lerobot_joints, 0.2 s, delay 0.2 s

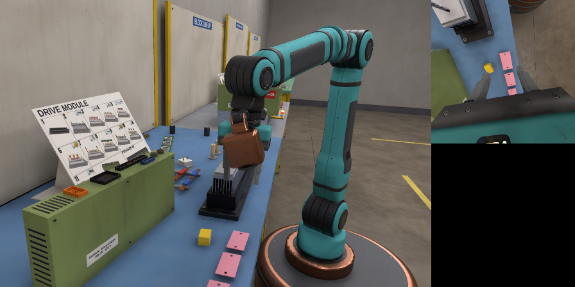R joints -58 -5 107 0 77 -27, 348 462 160, 0 1 -100, -100 9 0, 58. Camera 297 1130 433, 16 -95 -28, -98 -18 4
{"j1.pos": -58.0, "j2.pos": -5.0, "j3.pos": 107.1, "j4.pos": 0.2, "j5.pos": 76.9, "j6.pos": -26.6, "grip.pos": 53}

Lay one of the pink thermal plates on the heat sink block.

{"j1.pos": -60.1, "j2.pos": -0.9, "j3.pos": 112.7, "j4.pos": -0.2, "j5.pos": 67.8, "j6.pos": -23.8, "grip.pos": 53}
